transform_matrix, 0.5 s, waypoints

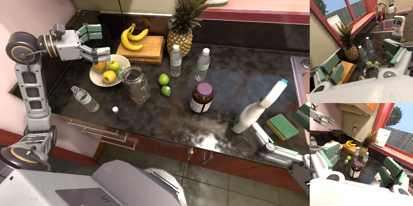R 458 -194 404, 61 78 -14, 78 -62 -3, 112. L 490 341 396, 79 -53 -31, -57 -82 -5, 112. Camera 234 -68 726, 36 34 -87, 53 -84 -11
right matrix: 0.106 0.782 0.614 0.458 0.089 -0.622 0.778 -0.194 0.990 -0.028 -0.135 0.404; gripper: 0.112
left matrix: 0.228 -0.575 0.786 0.490 -0.223 -0.816 -0.533 0.341 0.948 -0.053 -0.314 0.396; gripper: 0.112

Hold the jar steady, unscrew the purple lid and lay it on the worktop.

right matrix: 0.602 0.606 0.520 0.526 0.179 -0.737 0.651 -0.119 0.778 -0.299 -0.552 0.374; gripper: 0.081
left matrix: 0.225 -0.602 0.766 0.533 -0.210 -0.798 -0.565 0.201 0.952 -0.034 -0.306 0.332
